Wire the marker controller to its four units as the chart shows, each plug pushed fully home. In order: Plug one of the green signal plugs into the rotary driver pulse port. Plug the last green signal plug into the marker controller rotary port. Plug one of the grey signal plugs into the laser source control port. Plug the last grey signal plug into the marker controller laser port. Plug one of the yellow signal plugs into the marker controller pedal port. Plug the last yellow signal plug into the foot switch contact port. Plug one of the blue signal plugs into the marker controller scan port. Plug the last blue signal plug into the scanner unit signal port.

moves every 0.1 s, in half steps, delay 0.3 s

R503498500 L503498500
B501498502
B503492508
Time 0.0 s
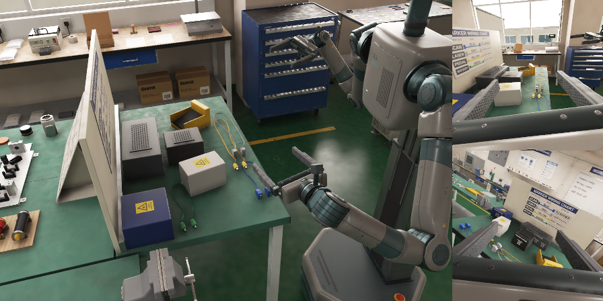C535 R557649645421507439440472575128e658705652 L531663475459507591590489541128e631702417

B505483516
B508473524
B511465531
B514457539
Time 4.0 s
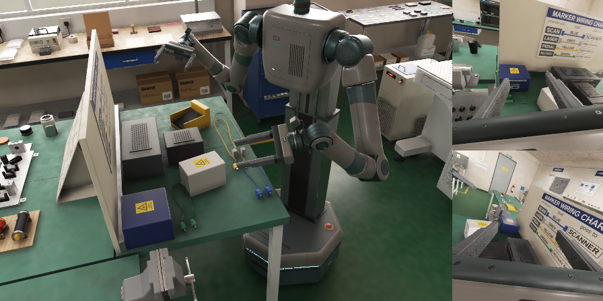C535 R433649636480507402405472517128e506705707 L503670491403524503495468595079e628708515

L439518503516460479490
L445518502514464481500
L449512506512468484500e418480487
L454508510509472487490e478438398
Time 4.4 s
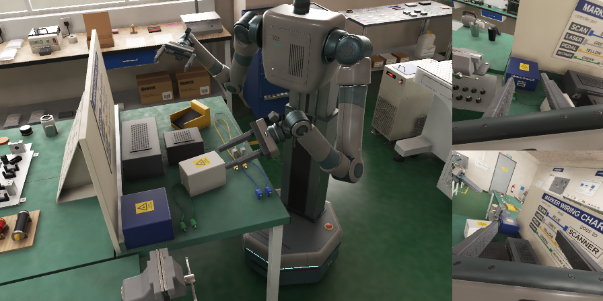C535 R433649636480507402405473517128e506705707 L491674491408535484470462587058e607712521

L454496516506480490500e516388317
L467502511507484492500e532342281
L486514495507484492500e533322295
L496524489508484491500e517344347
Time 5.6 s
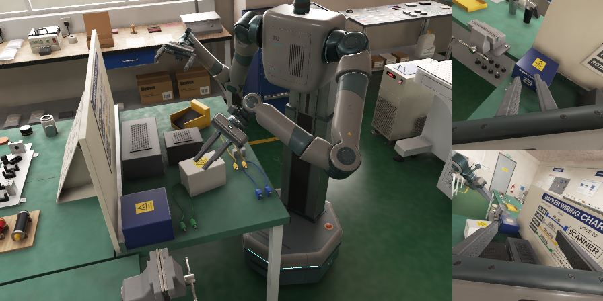C535 R433649636480507402405472517128e506705707 L472680492431558457430460559030e586673482

L454524507514460481500e388442535
L461530505514460481500e399446537
L469538502516460479500e410450539
L479544500516460479500e423456539
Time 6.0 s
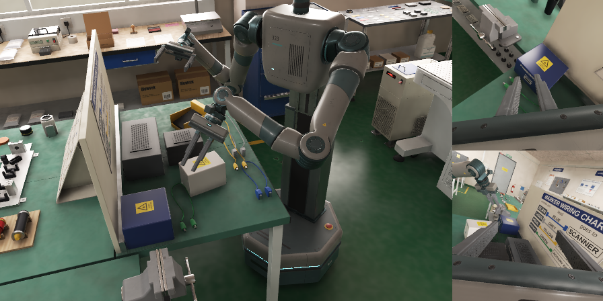C535 R433650636480507402405473517128e506705707 L460685494452571448412466534030e564666487

L489552498517460480500e432460539
L495558496516460482500e442464537
L505564494516460482500e448464532
L514568491514462481500e452466530
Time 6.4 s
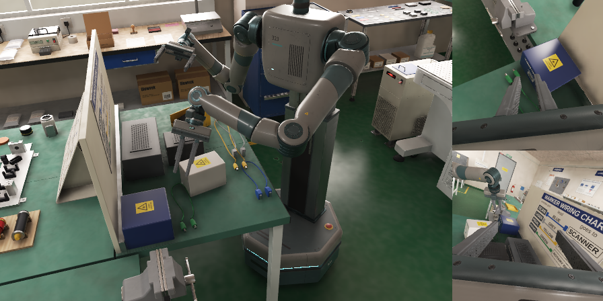C535 R433650636480507402405473517128e506705707 L455691494471579446404474513030e548657493

L518572489514462481500e455466530
L519576487516462482500e456474536
L519578487516462482500
L519578487513468485500
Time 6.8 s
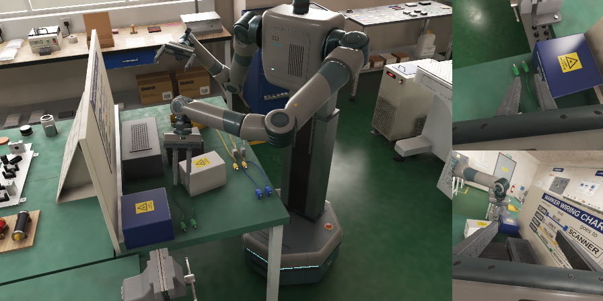C535 R433650636480507402405473517128e506705707 L455704493496586450402487485030e539651499

L515570489508478491500
L511554491
L507532495
hold
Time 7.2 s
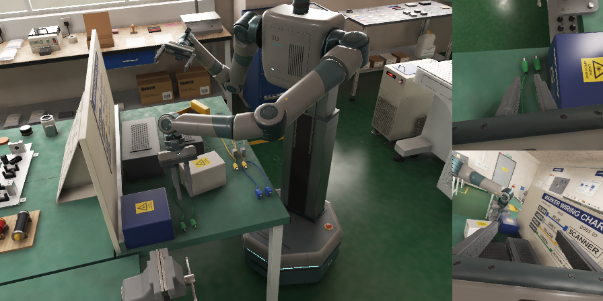C535 R433650636480507402405473517128e506705707 L457717490515590458407499464030e532649505

L504502498
hold
hold
hold
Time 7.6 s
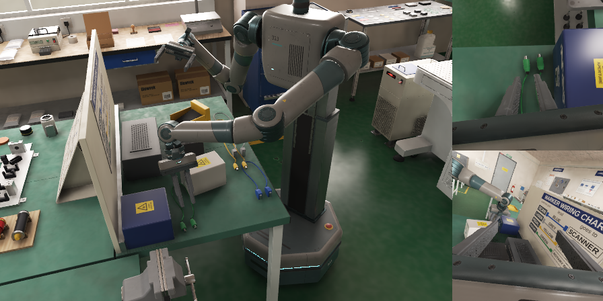C535 R433650636480507402405473517128e506705707 L458723489517590459408500462030e531652508

hold
L506496500
L506494500
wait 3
L504500498
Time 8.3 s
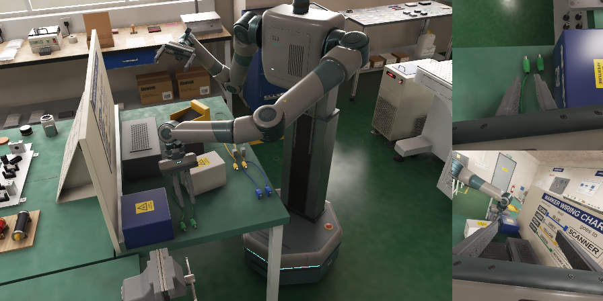C535 R433650636480507402405473517128e506705707 L458723489517590459408500462030e531652508

L510508485
L516518469501502498500
L524530452
L525538444500504500500
L521544452
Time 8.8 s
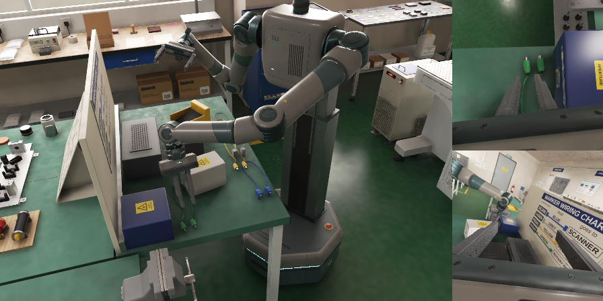C535 R433650636480507402405473517128e506705707 L459723489517590459408500462030e532652507

L516546466
L509542484
L505536494
L503522500
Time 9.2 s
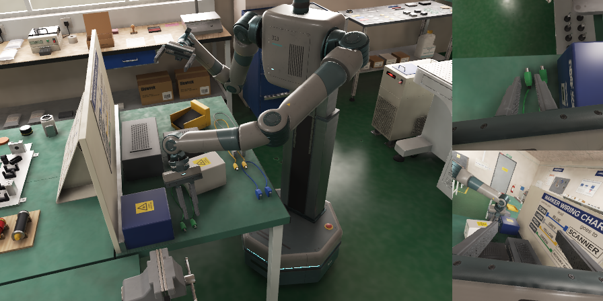C535 R433649636480507402405472517128e506705707 L462730480517590459407500463030e535654505

hold
hold
hold
L503498500502500501470
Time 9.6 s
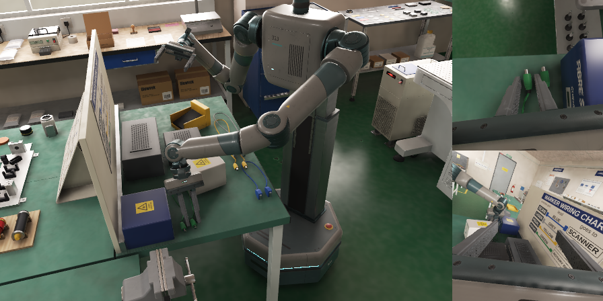C535 R433650636480507402405473517128e506705707 L463736478516590459407500464030e535657506

hold
hold
hold
hold
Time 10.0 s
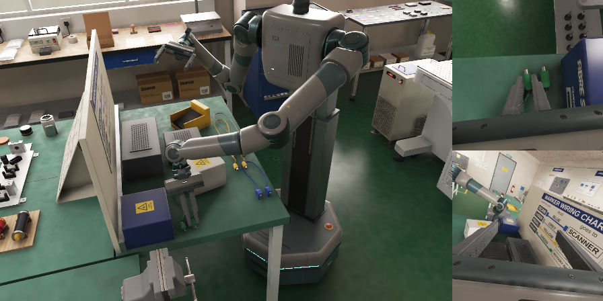C535 R433650636480507402405473517128e506705707 L463736478516590459407500464017e535657506

hold
R507504480503498500495 L520484499500504500500
R508512457508498499485 L541466496500506500500
R513524424514496499500 L569444491500512500500
R516530400518494500490 L591428487501514498500
R518536383521494500500 L604416484501516498500
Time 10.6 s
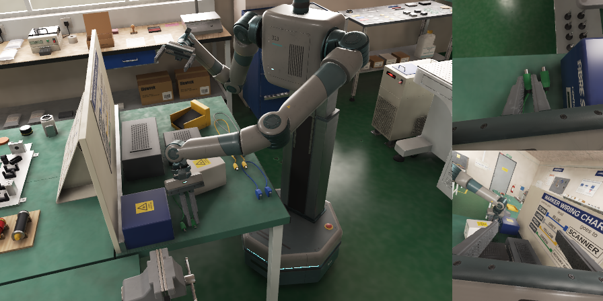C535 R433650636480507402405473517123e506705707 L463736478516590459407500464016e536657505

R517538377523494498489 L609408484501518498500e603456404
R519542375523494498500 L609406484501518498500e597428407
R519540375523494498490 L611408485503518497500e595420416
R519542375524494500500 L609410484503516497500e596412424
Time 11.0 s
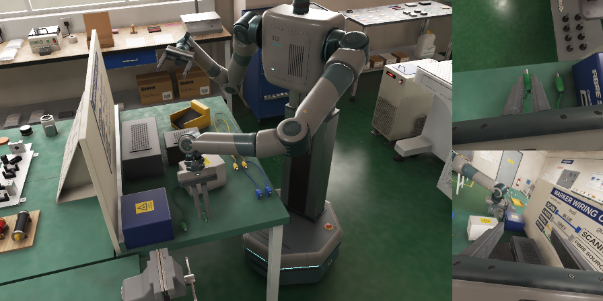C535 R435655620483516403405472511103e502705705 L476725477512590458404499472016e551655490

R519540375524494500489 L605416486503516497500e589416437
R517540374524494500500 L587430488501514498500e576430452
R519540375523492498490 L565448493501510498500
R517540374524492497500 L540470497
